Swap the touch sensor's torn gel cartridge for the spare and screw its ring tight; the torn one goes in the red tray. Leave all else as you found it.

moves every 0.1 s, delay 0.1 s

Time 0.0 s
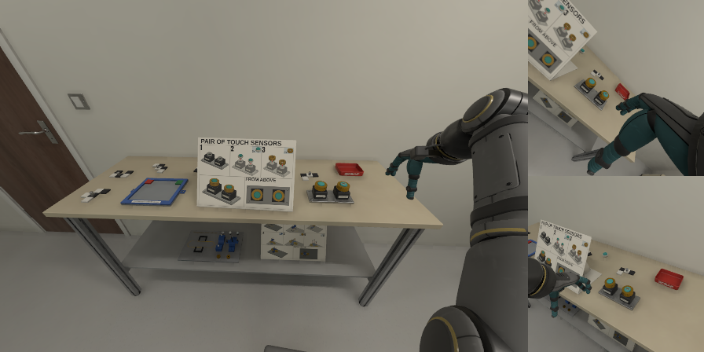C533 R588565343500600500513500599081t513490603i518589604m503590605e550553258

hold
R500498501
R500492501e500492500
R501484501e500484500
R501476500e500476500
R501469500e501474502
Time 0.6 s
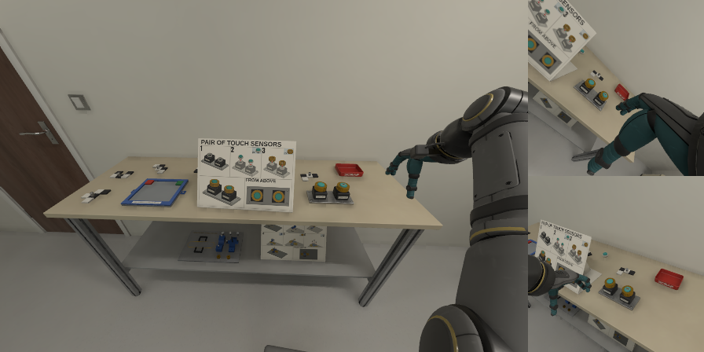C533 R588565343500600500513500599081t513490603i518589604m503590605e550552258

R500468500e501474502
R500471501e501474502
R501474501e500474500
R501474501e500474500
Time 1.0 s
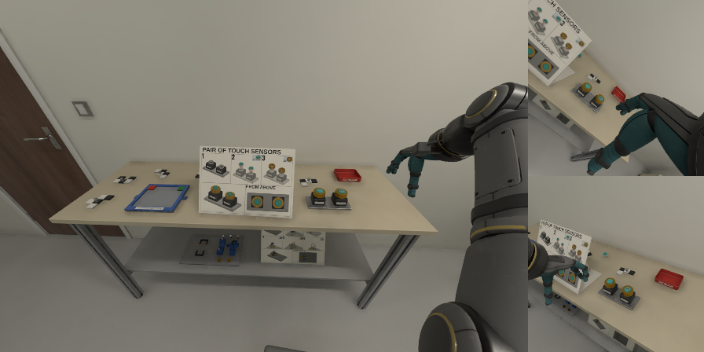C533 R588563343500600500513500599081t513490603i518589604m503590605e550552259

R501474500e500474500
R500475500e500474500
R500474500e500474500
R501475501e500474500
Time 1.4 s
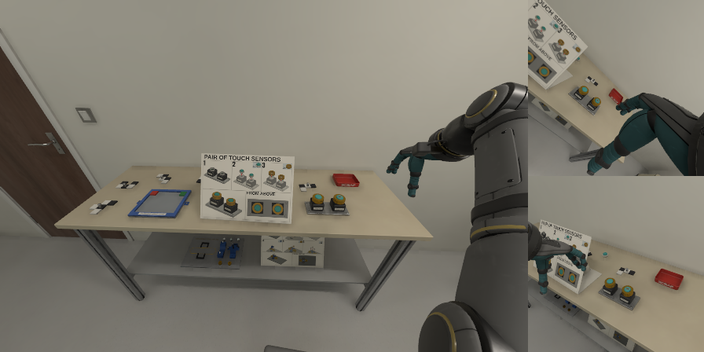C533 R588563342500600500513500599081t513490603i518589604m503590605e550552259

R501478501e499474498
R501486501e499479497
hold
hold
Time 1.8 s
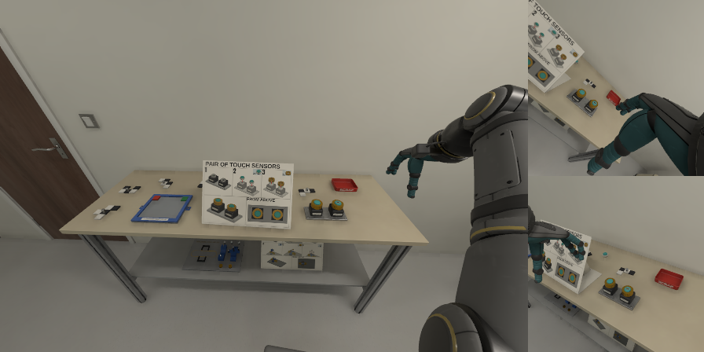C533 R588565343500600500513500599081t513490603i518589604m503590605e550553258

hold
hold
B502498501
B509493502
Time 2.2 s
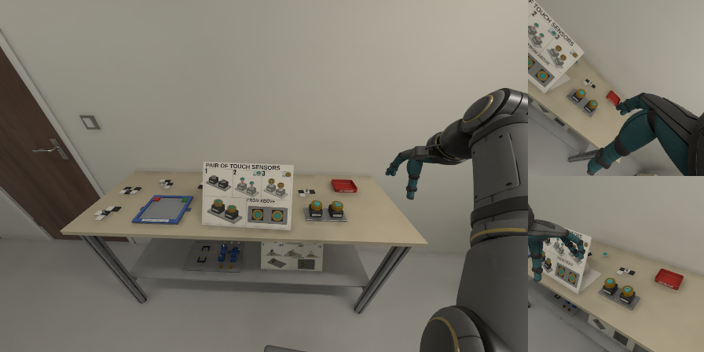C533 R589565343500600500513500599081t513490603i518589604m503590605e550553258

B519486504
B528478506
B537471508
B544466510
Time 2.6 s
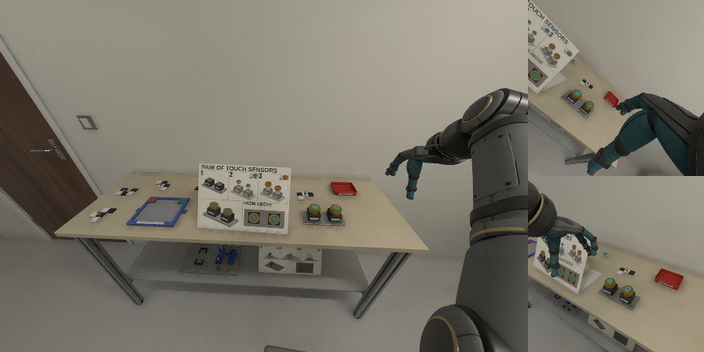C533 R589565343500600500513500599081t513490603i518589604m503590605e550553259

B550462511
B553460512
B554459512
B553459512
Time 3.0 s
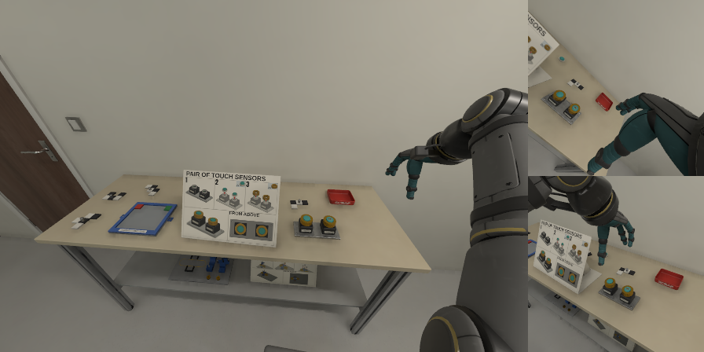C533 R588565343500600500513500599081t513490603i518589604m503590605e550553258

B550461512
B545465511
B538471509
B530477506
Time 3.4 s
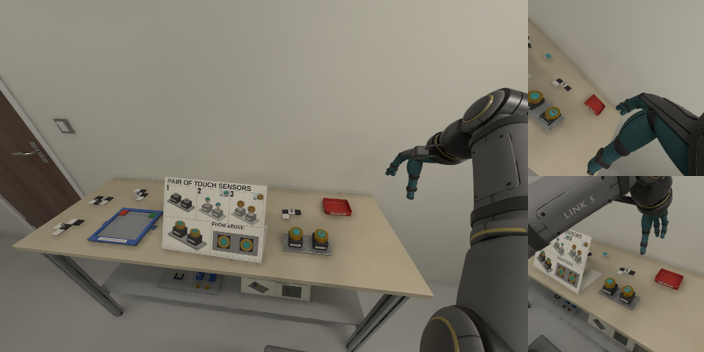C533 R588565342500600500513500599081t513490603i518589604m503590605e549553257

B521484504
B511492502
hold
hold
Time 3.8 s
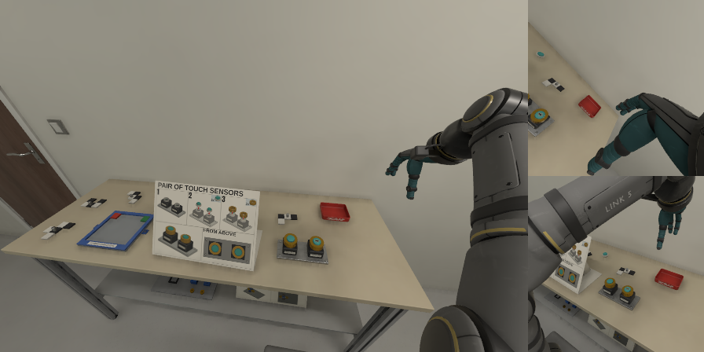C533 R588565343500600500513500599081t513490603i518589604m503590605e550553258

hold
hold
hold
hold
R500501501
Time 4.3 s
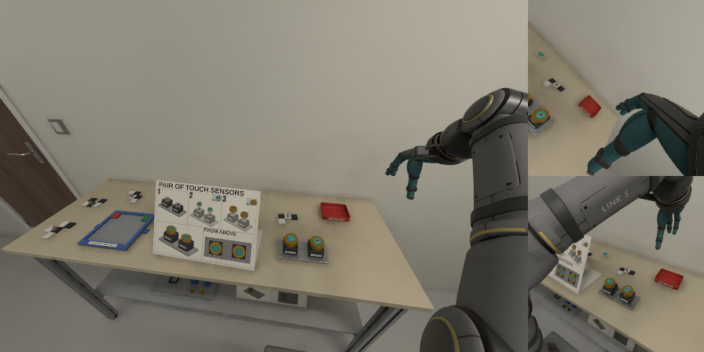C533 R588565343500600500513500599081t513490603i518589604m503590605e550553258

R497510508500495500500
R489529521499486500500
R477557537499475500500
R463585547499467501500
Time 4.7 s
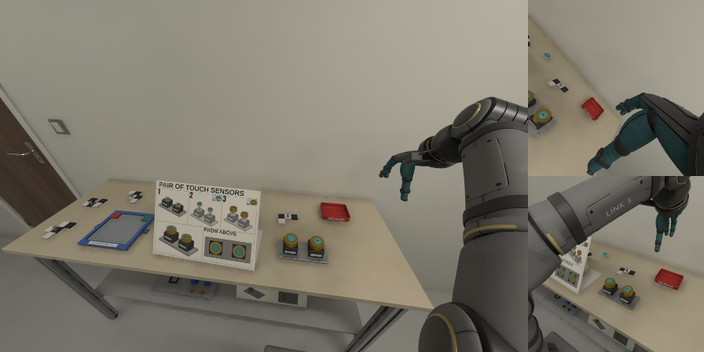C533 R585573348500600499500501600081t513490603i518589604m503590605e550553260

R450607548501462502500
R443620538502463502500
R442620522502467501500
R447609506501474500500
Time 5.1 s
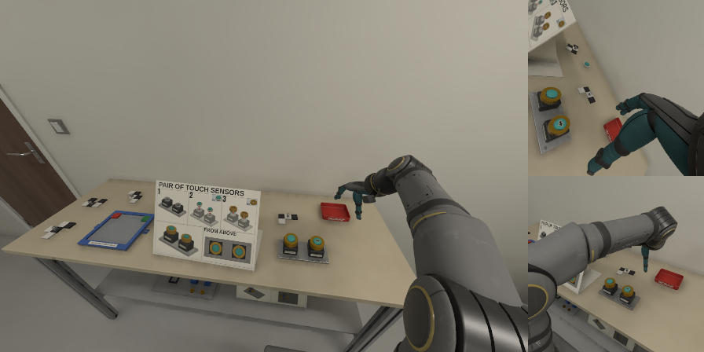C533 R567612362499600500458500591081t513490603i518589604m503590605e552555268

R459587495501481499500
R474557492500489499500
R487529494500494499500
hold
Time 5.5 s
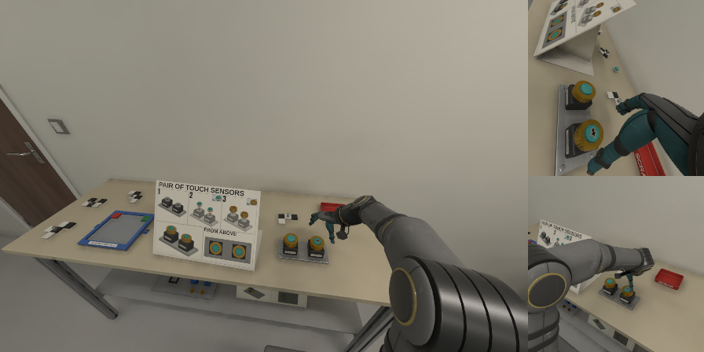C533 R556635360500600500443500582081t513490603i518589604m503590605e553556273

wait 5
R501499501
hold
hold
hold
R501506501500506500500t500502501i500498501m500497500
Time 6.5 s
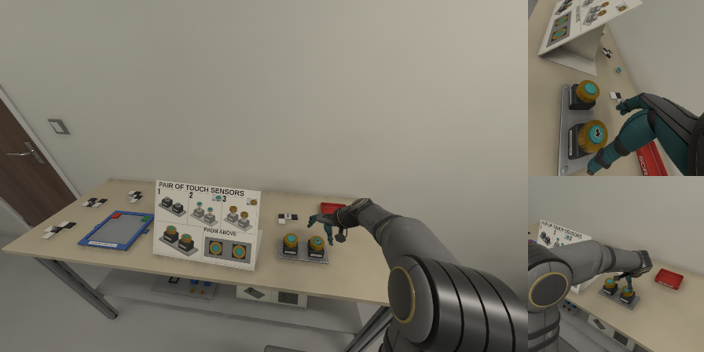C533 R556636360500600500442500581081t513490603i518589604m503590605e553556273

R500514501500511500500t500508501i500492501m500492500
R500523501500518500500t500511501i500489501m500488500
R500528501500521500500t500505501i500498500m500499500
R500527501500523500500t500515501i500493501m500497500
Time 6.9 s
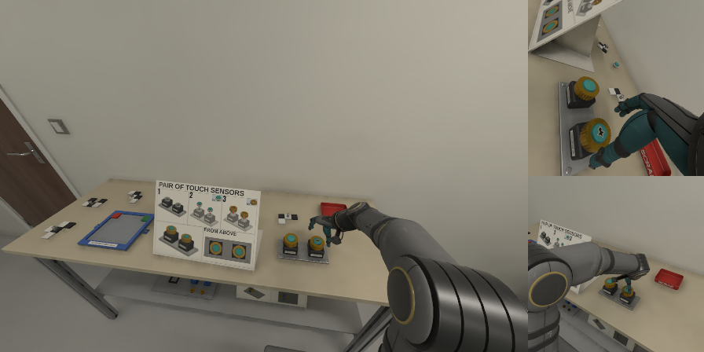C533 R556641361500600500454500589069t513498605i518580606m503581605e552556273

R500522500500524500500t500503500i500497500m500497500
R501514500500526500500t500508501i500493501
R501506500500527499500t500496499i500502499m500499500
R501501500500527499500t500502500i500500499m500499500
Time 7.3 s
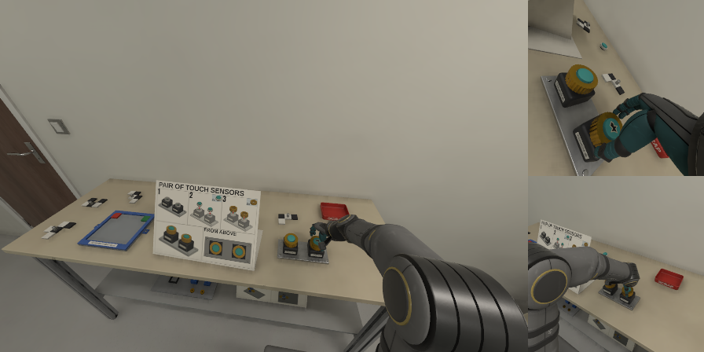C533 R556648361500600499482501598059t513505606i518575606m503578605e550556273

R500500500501527500500t500512499i500493500m500495500
R500500500501528500500t500500499i500499500m500498500
R499500501501529501500t500494499i500502500m500501500
R499499502500530500500t501491499m500502500
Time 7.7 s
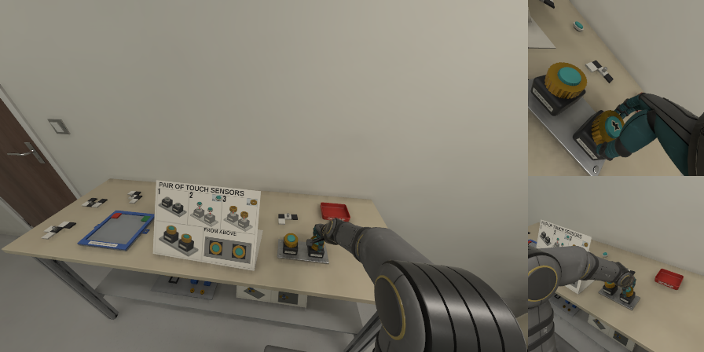C533 R556649360500600499514501599055t512507605i518573606m503575605e545555272

R501499502500530500500t501495500
R502499502500532499500
R502499502500541499500e455512509
R501499501500552499500t500501500
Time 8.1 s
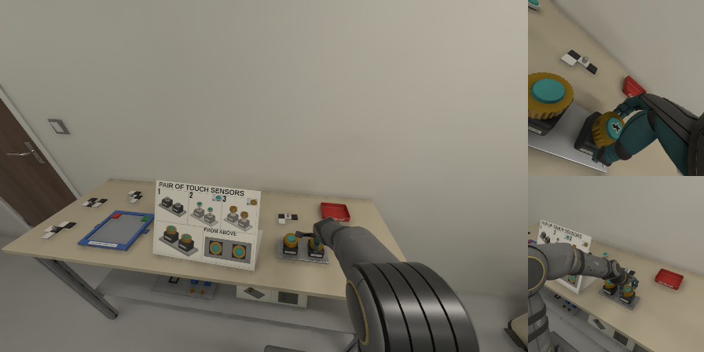C533 R556648361499600499548501587064t513501604i518577605m503577605e534557274

R500498501501561499500
R500499500501565499500
R500501500500566500500
R500502500500566500500
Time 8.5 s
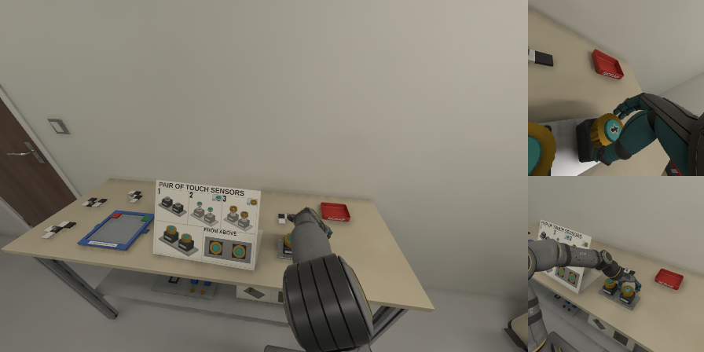C533 R556647361500600501594500535063t513502604i518577605m503577605e517567282

R499502500500566501500
R499502499499566501500
R500502499499565501500
R501502499499563501500
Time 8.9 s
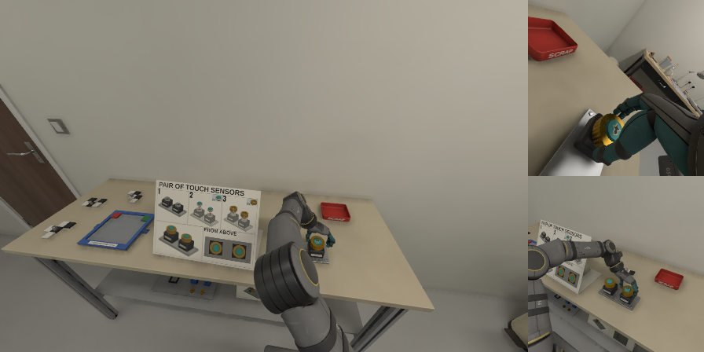C533 R556648361501600501591500458063t513502604i518577605m503577605e514581297

R501501500499546501500
hold
hold
hold
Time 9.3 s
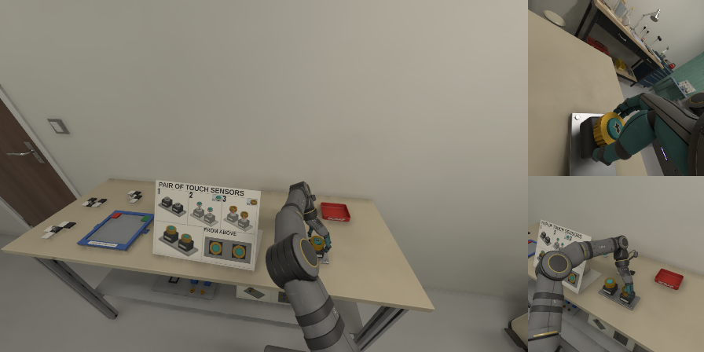C533 R556648361501600500560499420063t513502604i518577605m503577605e519587305

hold
R501500499t500503500i500498500m500498500
R500500499t500508500i500493500m500492500
R500500499500499500500t500512500i500489500m500488500
Rt500511500i500489500m500488500
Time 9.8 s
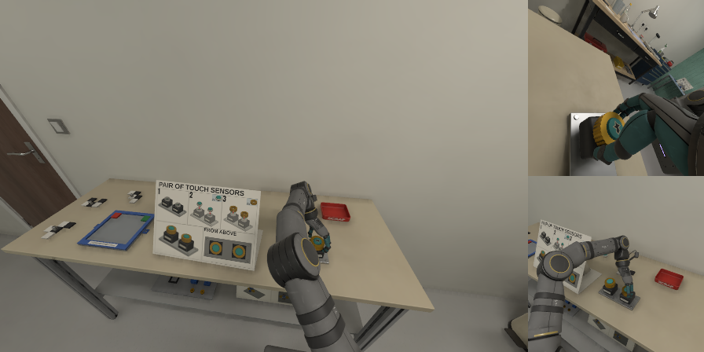C533 R556648360500600500560500420054t513506604i518572606m503573605e519587305

R501500500500498500500i500497500m500499500
R500499500500495500500t501520498i500490499m500497499
R500500500500484500500t502531493i499483497m500493498
R501499500500472500500t501531493i499481497m500491498
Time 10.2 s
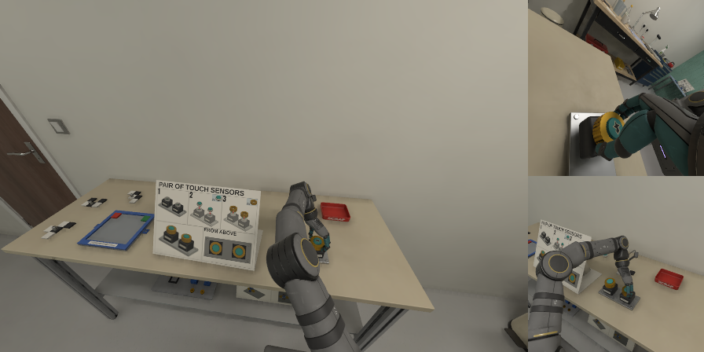C533 R556648360500600500563500422048t514510605i518570606m503570606e518586304

R501499500500457500500t500532491i500478495m501488497
R502499500500445500500t497532492
R502499500500438500500i501478496
R501499500500436500500t497532491
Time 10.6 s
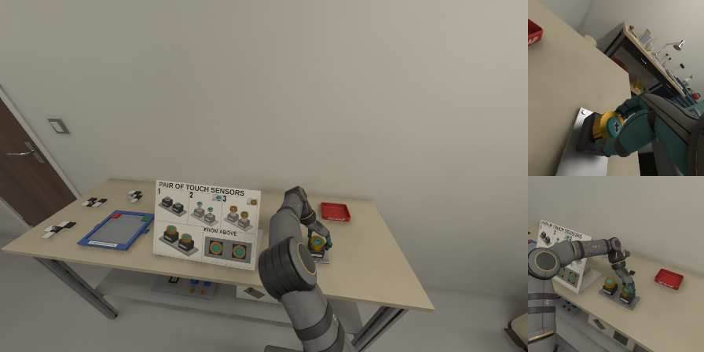C533 R556648360500600500593500463046t515510605i518569605m503569605e514576292

R501499500500436500500
R501499500500436500500t500531492i499481497m500490498
R501499500500436500500
R501499500501437500500t501530493i499483497
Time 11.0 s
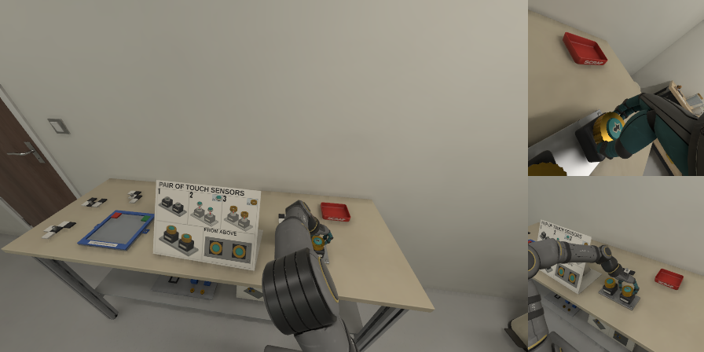C533 R556648361500600499593500538046t512510605i519568605m503569605e521563278

R502500499501443500500
R502500499500450500500
R502500500500456500500t501529493
R502500500500462500500
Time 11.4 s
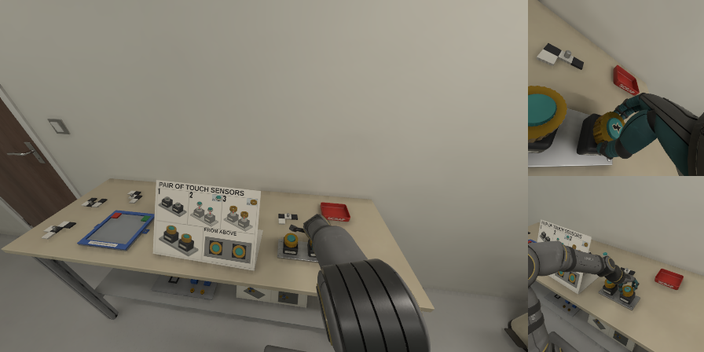C533 R555648360500600499549501587046t512510605i519569605m503569605e537556272

R503499500501467501500
R503499500500471500500t502531492i499481497
R503499500500472500500
R502500500500469500500
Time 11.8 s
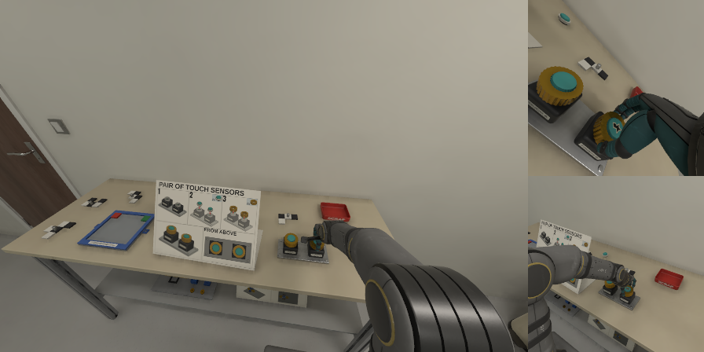C533 R555648360501600499510500599046t513510605i519569605m503569605e547555271

R502499501500463501500
R502499502500457502500
R502499502500450502500e524508521
R502499502500444502500
